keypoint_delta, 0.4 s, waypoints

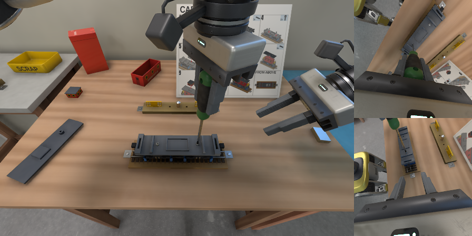R 201 255 221, -71 71 3, 5 1 100, 43. L 54 184 209, 1 100 0, -43 0 90, 32. Base. Head 0 48. Camera 387, 0 74 67, 100 0 0

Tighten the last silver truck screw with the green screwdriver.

R500500500 L500494499487500479511500522 B500500500
